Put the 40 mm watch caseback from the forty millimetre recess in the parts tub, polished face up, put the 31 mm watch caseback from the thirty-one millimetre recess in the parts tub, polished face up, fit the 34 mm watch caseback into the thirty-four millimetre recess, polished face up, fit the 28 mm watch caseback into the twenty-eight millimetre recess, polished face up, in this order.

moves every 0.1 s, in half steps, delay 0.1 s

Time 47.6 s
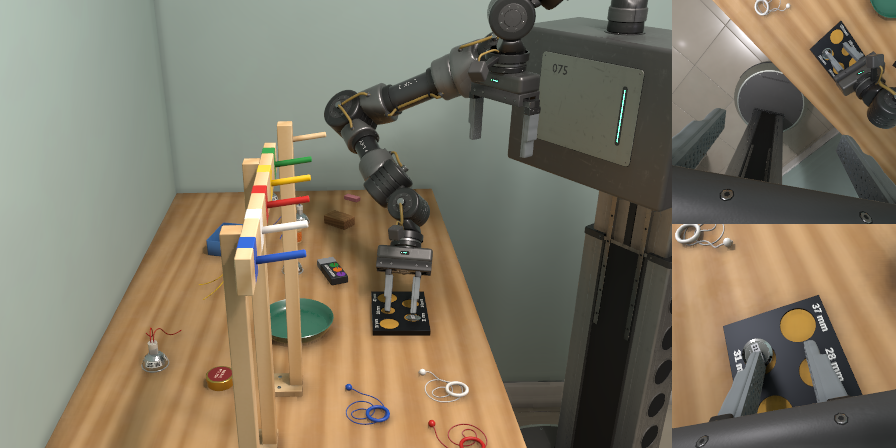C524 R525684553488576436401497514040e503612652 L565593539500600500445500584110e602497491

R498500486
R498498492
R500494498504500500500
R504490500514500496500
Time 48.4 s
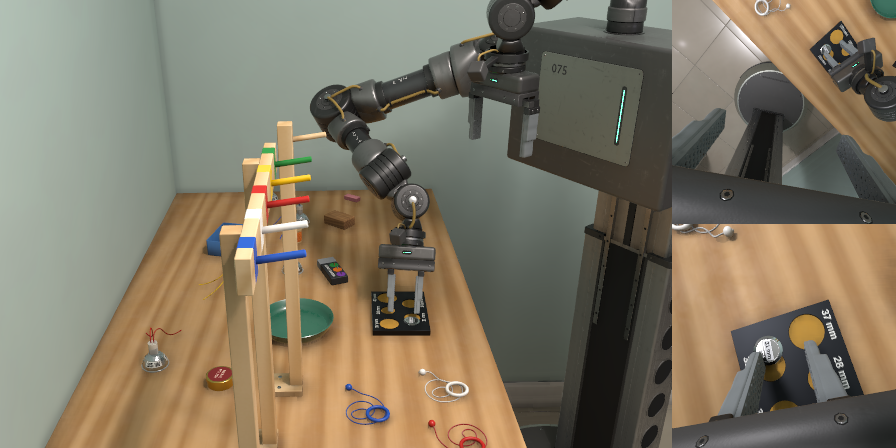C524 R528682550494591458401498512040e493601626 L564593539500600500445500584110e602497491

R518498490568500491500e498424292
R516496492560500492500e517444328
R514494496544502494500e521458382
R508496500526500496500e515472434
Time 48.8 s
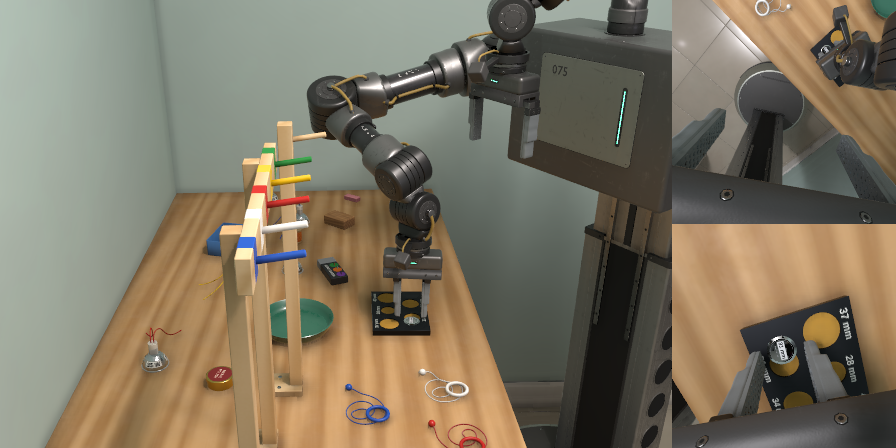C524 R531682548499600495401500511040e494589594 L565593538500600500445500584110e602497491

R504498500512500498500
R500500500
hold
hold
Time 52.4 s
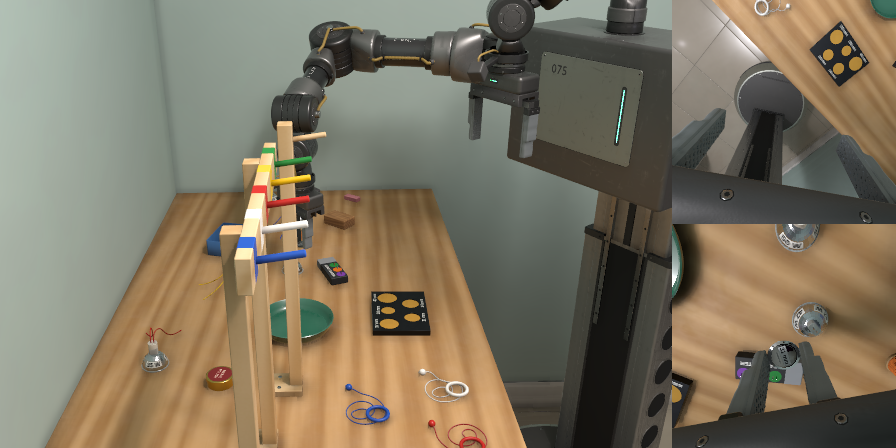C524 R470669606500600500442500581030e494572654 L565593538500600500445500584110e602497491

R401500595500540500500
R403500595502538500500
R401500595502538502500
R407508589502540502500
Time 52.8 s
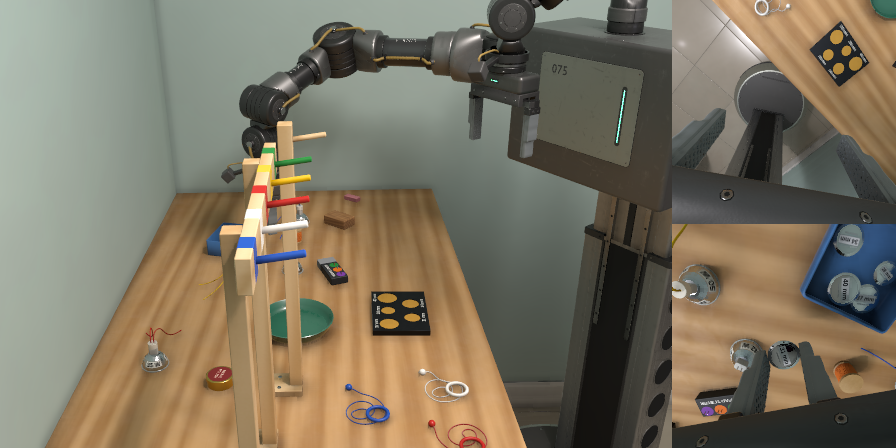C524 R450669625501600499466501594030e495574657 L564593539500600500445500584110e602497491

R415518579502540502500
R446532552502530502500
R472538524502520502500
R492530504500510502500
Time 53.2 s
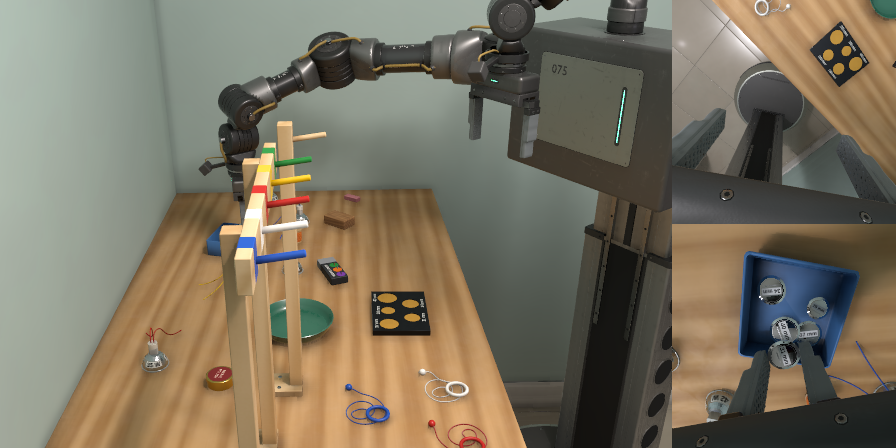C524 R438674637500600500487500599030e493580650 L564593538500600500445500584110e602497491

hold
hold
R502498498500500500500
hold
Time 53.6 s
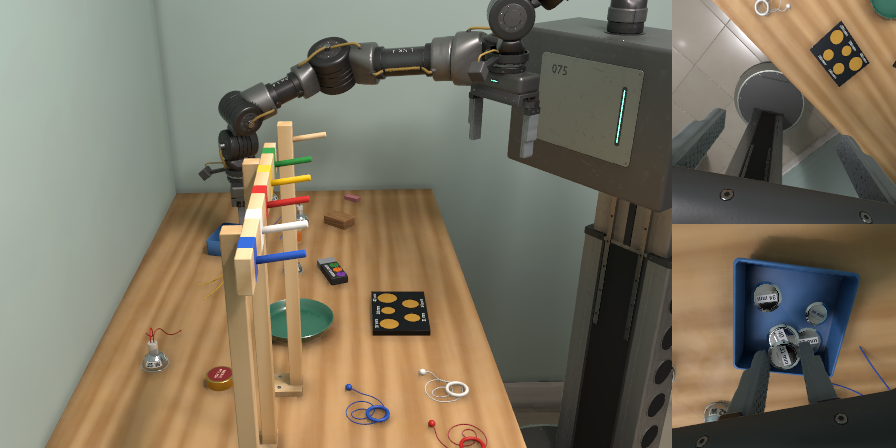C524 R438676637500600500489500599030e493581650 L565593538500600500445500584110e602497491

hold
hold
R500498496
hold
hold
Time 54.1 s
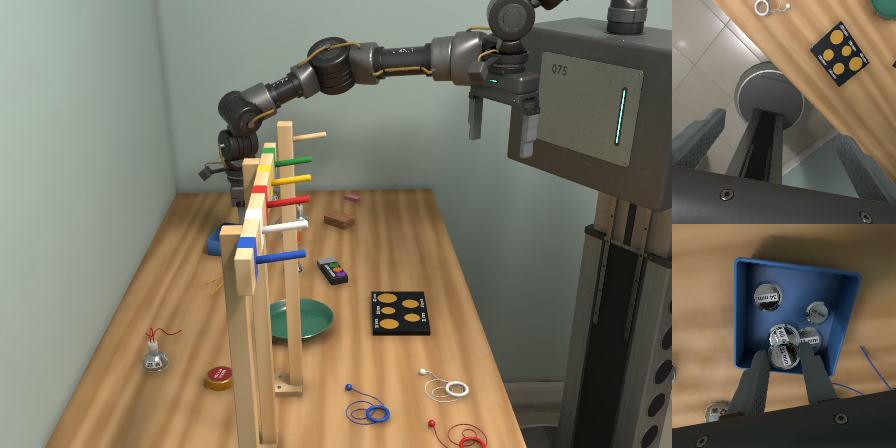C524 R438676636500600500489500599030e493581649 L565593538500600500445500584110e602497491

hold
R500518500
R500534500
R502546500
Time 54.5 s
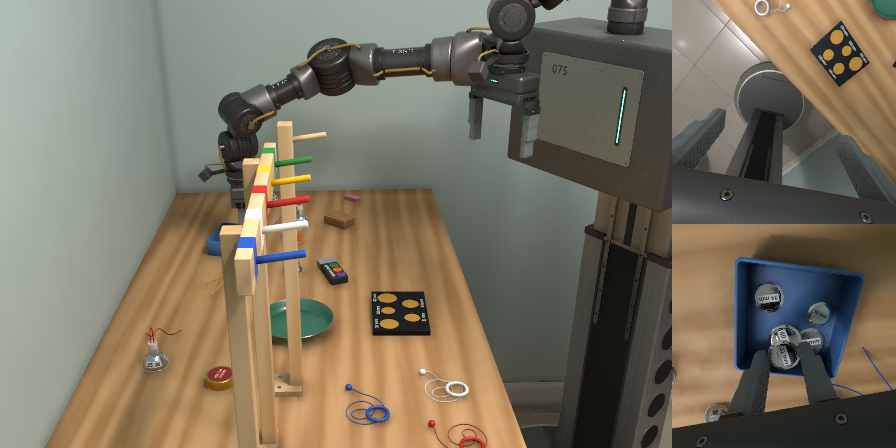C524 R438679636500600500489500599030e493583648 L565593538500600500445500584110e602497491

R500544498
R502534500
R500522498
hold
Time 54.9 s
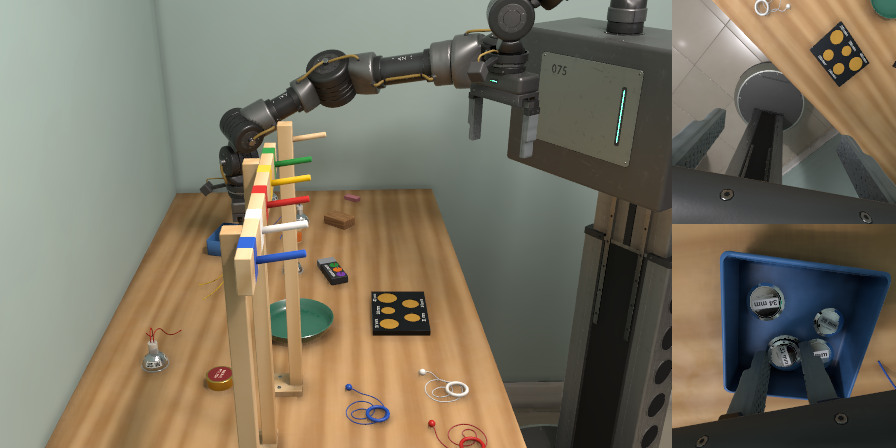C524 R438686636500600500489500599030e493587645 L564593538500600500445500584110e602497491

R500502500500500500510
R500500502500500500504
hold
hold
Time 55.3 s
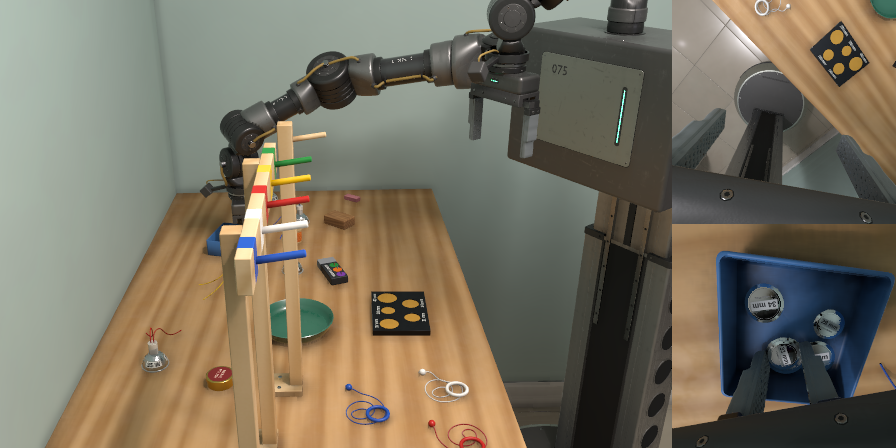C524 R438687636500600500489500599034e493588645 L565593538500600500445500584110e602497491

hold
hold
hold
hold
hold
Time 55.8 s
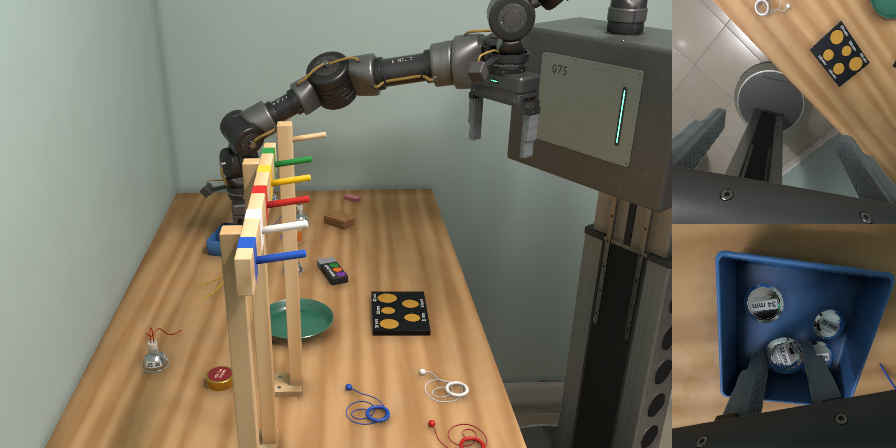C524 R438687636500600500489500599034e493588645 L565593538500600500445500584110e602497491

hold
R502498500
hold
hold
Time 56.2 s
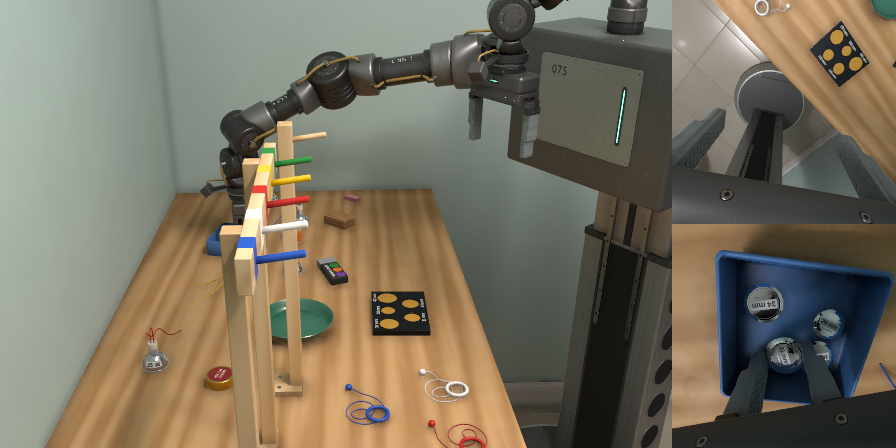C524 R438686636500600500489500599034e493588645 L565593538500600500445500584110e602497491

R500500500
hold
R500486500
R500462500
R494446500500488500500
R486446498500468500500
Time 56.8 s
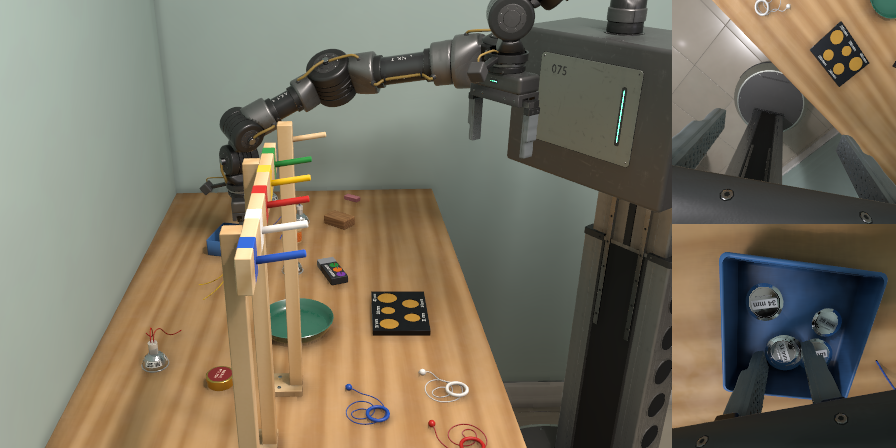C524 R438682636500600500489500599034e493584647 L564593538500600500445500584110e602497491

R476462496502448500503
R468482496502434500500
R464496496500428500500
R464502496500426500500
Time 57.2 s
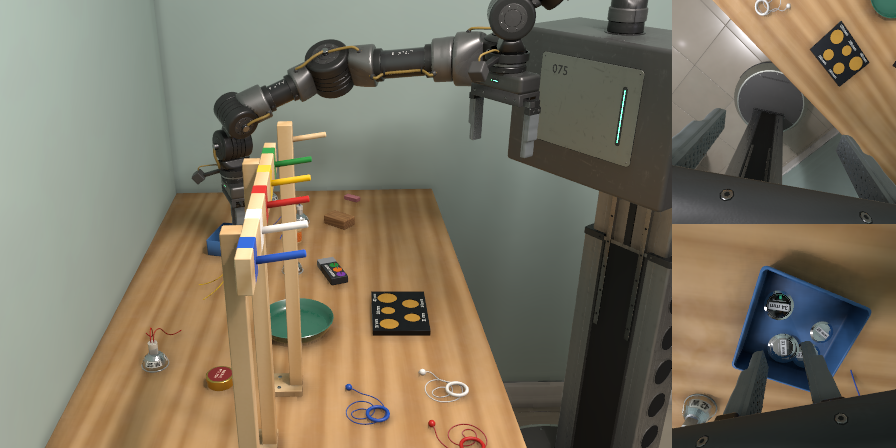C524 R433676636500600500453500588037e491582639 L565593538500600500445500584110e602497491

R470500496500438500500
R478498498500452500500
R488498500500472500500
hold
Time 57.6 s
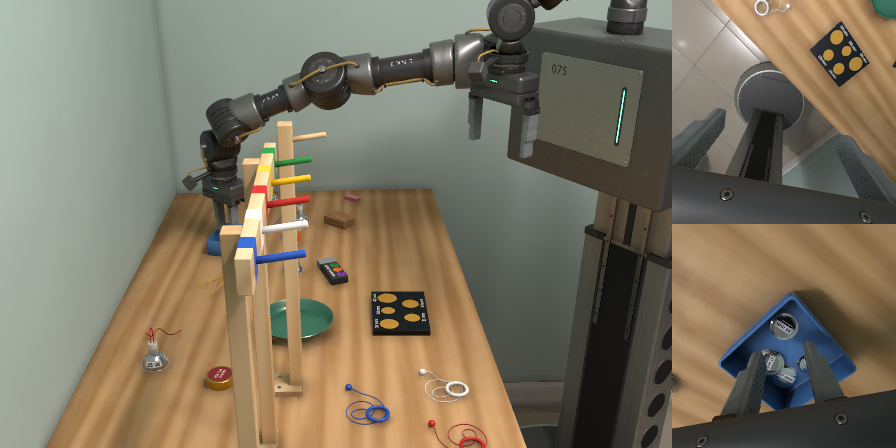C524 R428676635500600500423500564037e490586630 L565593538500600500445500584110e602497491

hold
hold
R500500500500500500500
R500500498500502500500
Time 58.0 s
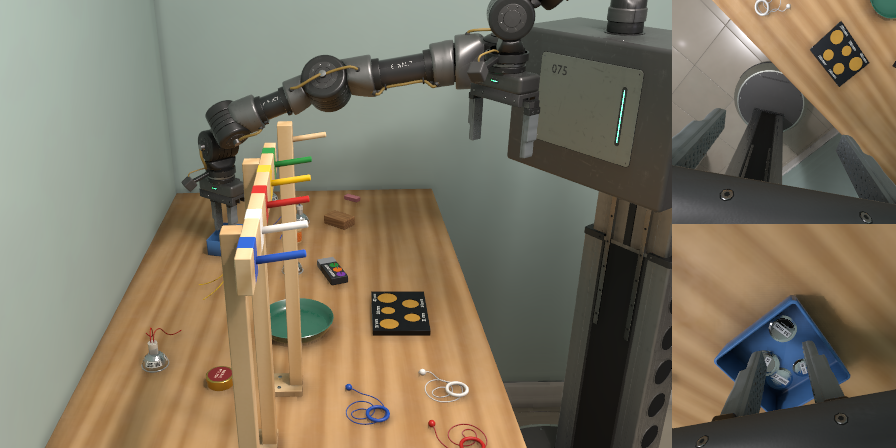C524 R427676635500600500421500562037e490586629 L565593539500600500445500584110e602497491

R500504498500512500500
R500512498500522500500
R498534498502522500500
R498552496502518500500
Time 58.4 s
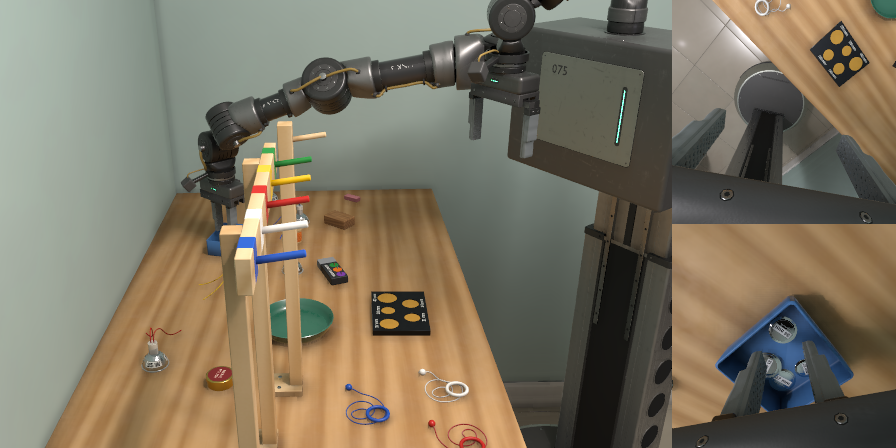C524 R427677635500600500427500569037e490590627 L565593538500600500445500584110e602497491

R500552496
R500540498
R500524500
R500516500
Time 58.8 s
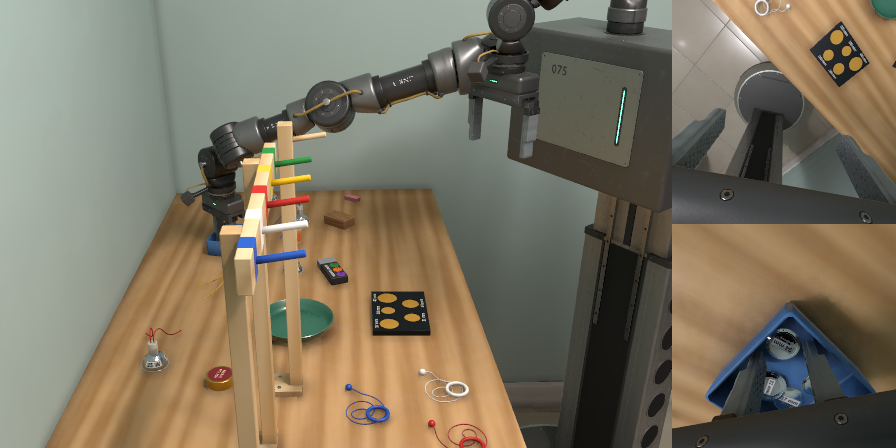C524 R427687634501600501432500573037e493600624 L564593538500600500445500584110e602497491

hold
hold
hold
R500502500500500500492
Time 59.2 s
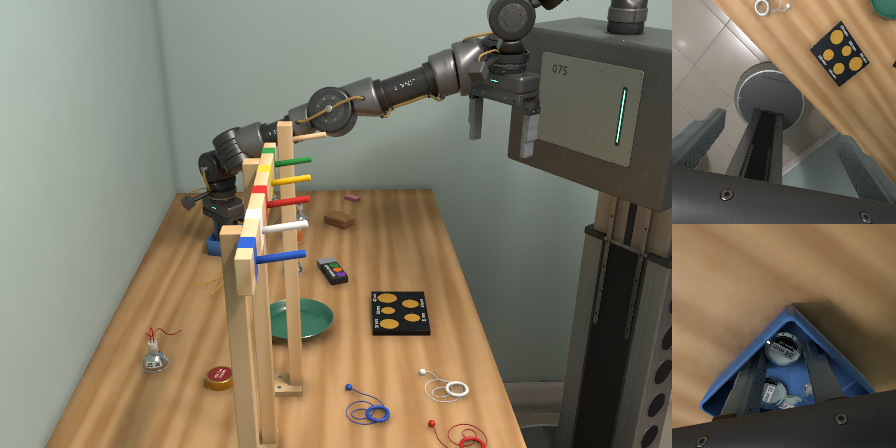C524 R427688634500600500431500573037e493600624 L565593538500600500445500584110e602497491

hold
hold
hold
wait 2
R500478502
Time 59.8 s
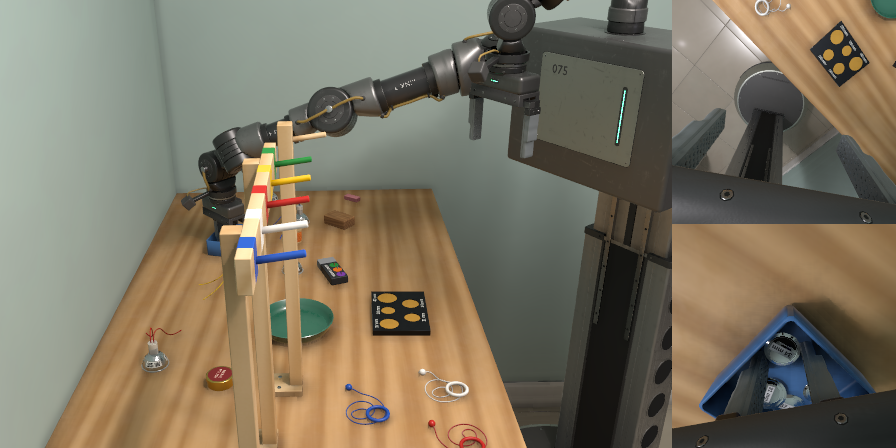C524 R427688634500600500431500573033e493601624 L565593538500600500445500584110e602497491

R500452502
R498414500e482422516
R502394498500500500500e486412522
R504404498
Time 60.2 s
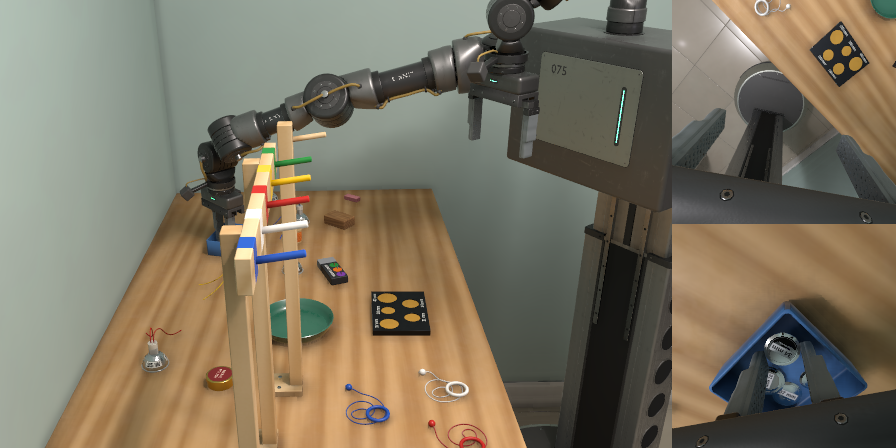C524 R426677635500600500431500573033e490588627 L564594538500600500445500584110e602497491

R506430500
R504468502
hold
hold
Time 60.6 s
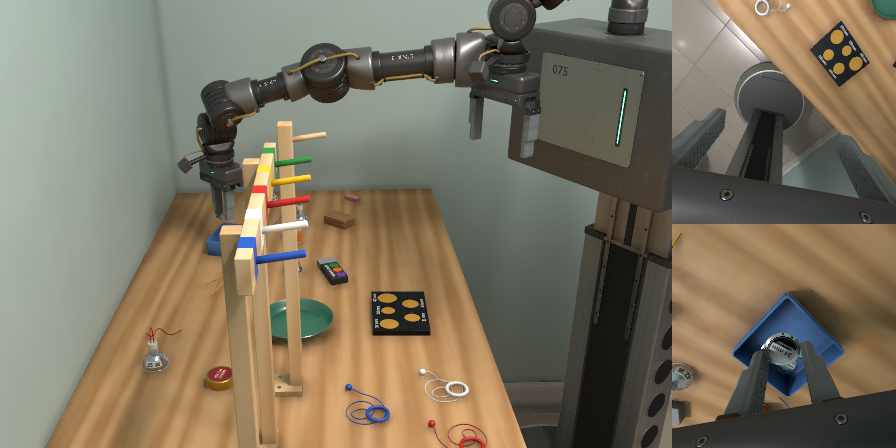C524 R427665635500600500431500573033e489580630 L565593538500600500445500584110e602497491

R500500498
hold
hold
R522502488500502500500
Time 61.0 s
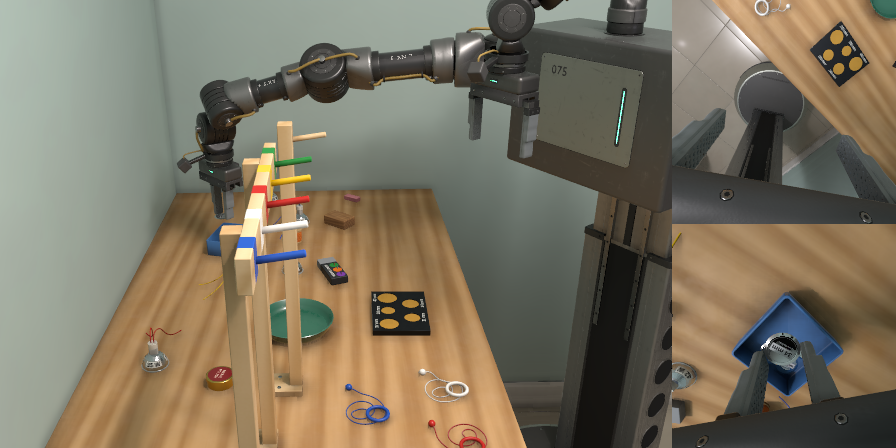C524 R427665635500600500431500573033e489580629 L565593538500600500445500584110e602497491

R546504472
R570500457
R586496447
R602498439
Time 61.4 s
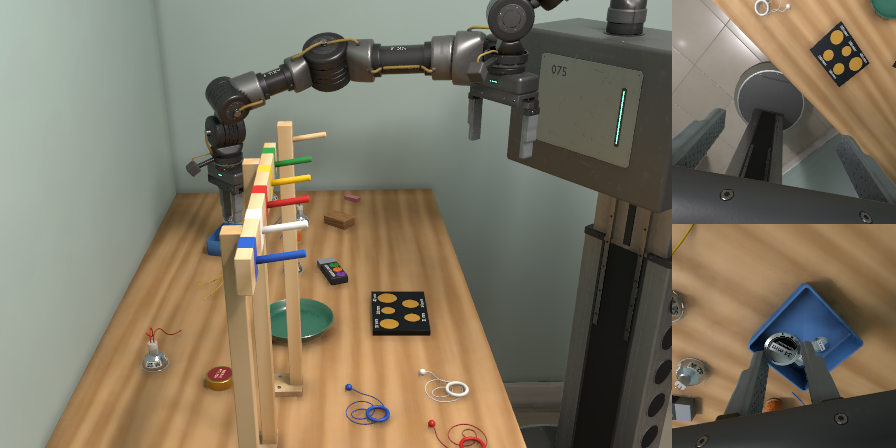C524 R437666629500600501432499573033e492575648 L564593539500600500445500584110e602497491

R613502431
R621506427
R621506425
R623506427
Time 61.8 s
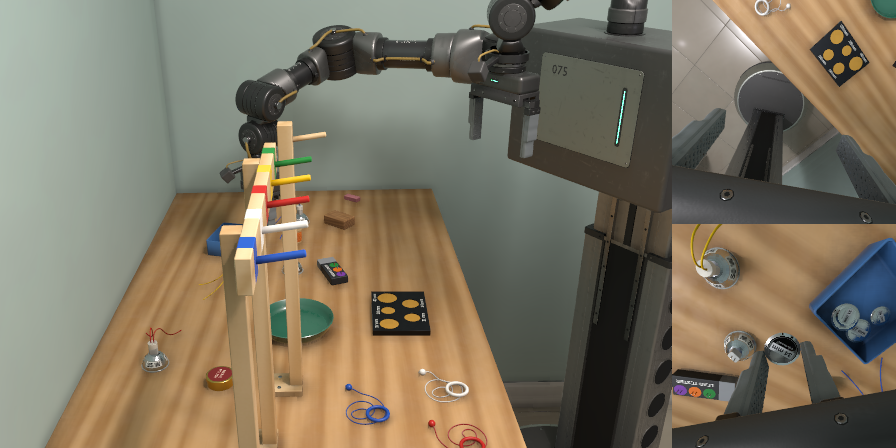C524 R459666615498600501432499573033e496575658 L565593538500600500445500584110e602497491

R625506427
R625506427e488500472
R625506425e482490456
R625506425e477482436
